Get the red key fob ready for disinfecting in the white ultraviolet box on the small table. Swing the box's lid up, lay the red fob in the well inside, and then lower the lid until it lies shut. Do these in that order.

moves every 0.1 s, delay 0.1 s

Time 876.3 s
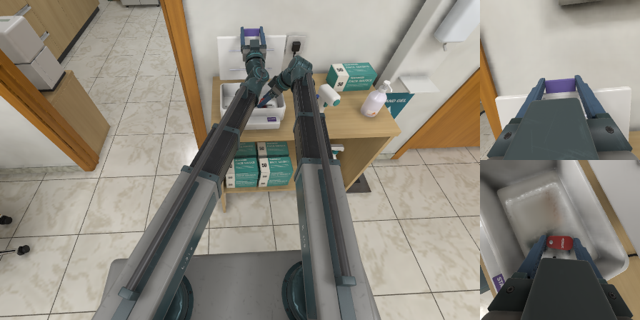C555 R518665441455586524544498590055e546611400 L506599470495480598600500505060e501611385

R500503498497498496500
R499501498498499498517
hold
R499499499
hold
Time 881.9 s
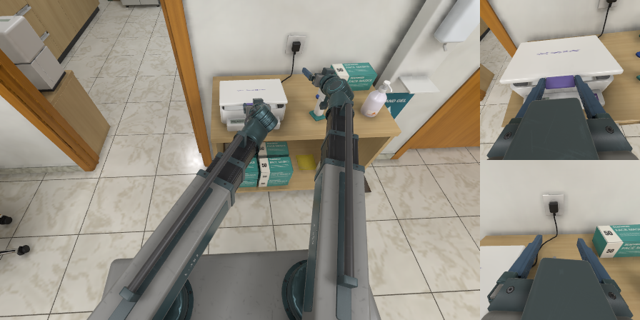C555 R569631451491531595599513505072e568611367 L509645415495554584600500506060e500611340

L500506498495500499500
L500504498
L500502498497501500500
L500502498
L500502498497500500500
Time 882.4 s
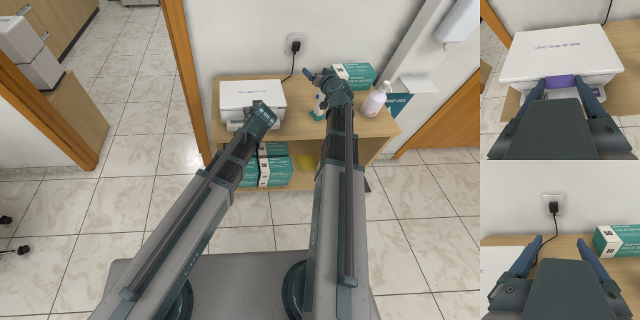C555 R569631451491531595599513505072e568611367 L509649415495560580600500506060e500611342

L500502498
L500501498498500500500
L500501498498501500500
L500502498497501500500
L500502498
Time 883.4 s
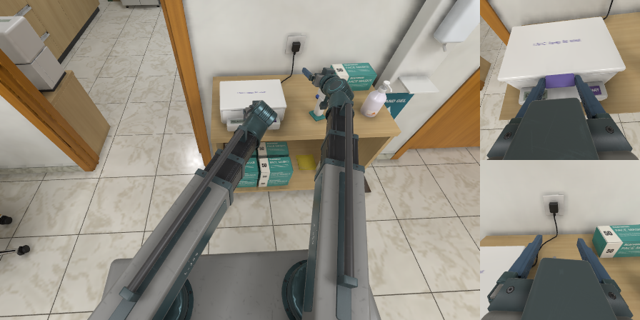C555 R569631451491531595599513505072e568611367 L509651415495564577600500506061e501611344

hold
hold
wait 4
L499498498501500500500
hold
hold
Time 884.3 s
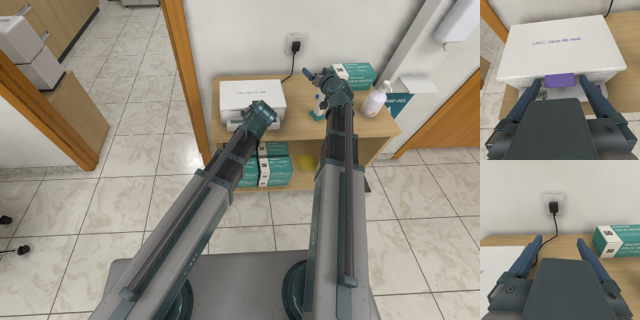C555 R569631451491531595599513505072e568611367 L509652414495565576600500506080e501611344

hold
L500497493
L500496484502500500500
L500494472503500500500
L501493463504500500500
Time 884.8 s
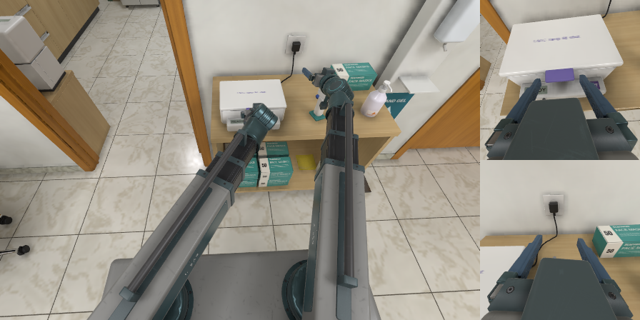C555 R569631451491531595599513505072e568611367 L509651410495563577600500506080e500611340

L501492461504500500500
L501493465504500500500
L501495474
L500497484
L500498493501500500500
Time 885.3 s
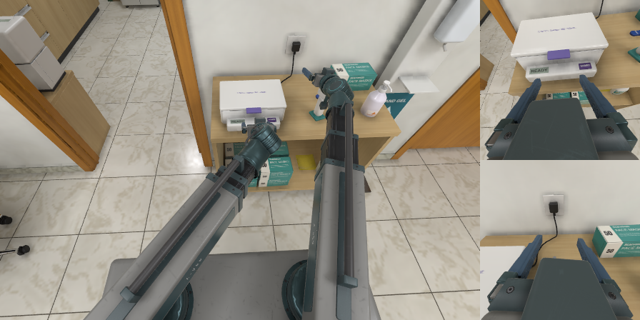C555 R569631451491531595599513505072e568611367 L510648393495559581600500506080e499611322

hold
hold
hold
L499499499
hold
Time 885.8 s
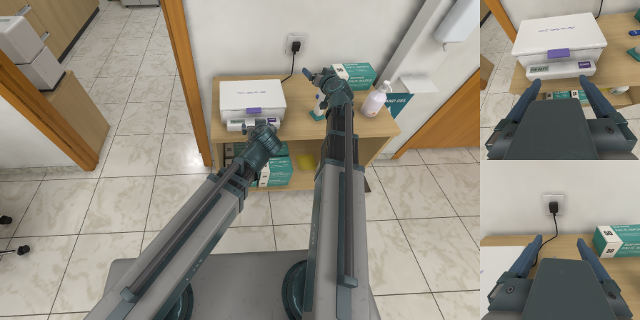C555 R569631451491531595599513505072e568611367 L511648392495558581600500506080e499611320

hold
hold
hold
hold
hold
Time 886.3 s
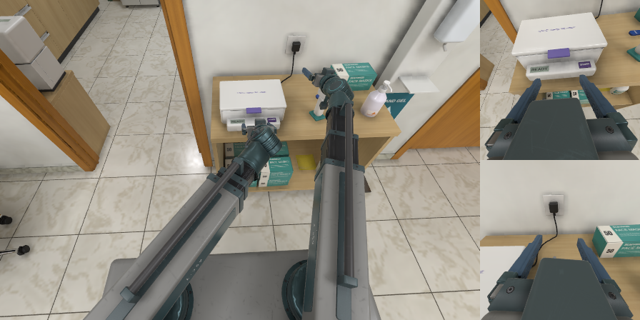C555 R569631451491531595599513505072e568611367 L511648392495558581600500506080e499611320

done
